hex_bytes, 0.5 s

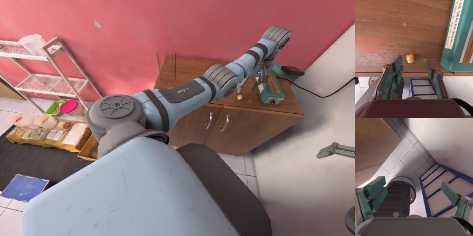R 556 433 70, 0 100 0, 59 0 -81, 120. L 344 412 445, 13 99 9, 99 -12 -8, 55. Camera 491, 0 84 54, 100 0 0

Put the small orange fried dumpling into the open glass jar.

7FF7FC8488008008000007F07F68538008008008AF
